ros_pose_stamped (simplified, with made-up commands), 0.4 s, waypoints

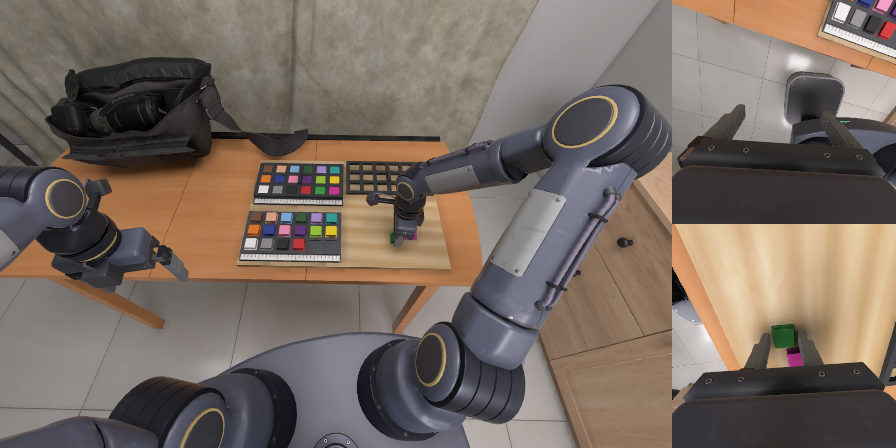R 421 -252 32, 0 0 -100, 96 -27 0, 40. L 288 277 252, 0 0 -100, 0 -100 0, 110. Base. Camera 42 -12 717, 54 -9 -83, -17 -99 0
right_pose: {position: {x: 0.4210, y: -0.2524, z: 0.0321}, orientation: {x: -0.798, y: -0.603, z: -0.002, w: 0.000}}
right_gripper: {position: 0.0399}
left_pose: {position: {x: 0.2879, y: 0.2771, z: 0.2524}, orientation: {x: -1.000, y: 0.000, z: 0.001, w: 0.000}}
left_gripper: {position: 0.1100}
base: {forward: 0.0000, left: 0.0000, turn_left: 0.000}

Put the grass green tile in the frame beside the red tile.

right_pose: {position: {x: 0.4211, y: -0.2526, z: 0.0313}, orientation: {x: -0.798, y: -0.603, z: -0.002, w: 0.000}}
right_gripper: {position: 0.0000}
left_pose: {position: {x: 0.2878, y: 0.2770, z: 0.2524}, orientation: {x: -1.000, y: 0.000, z: 0.001, w: 0.000}}
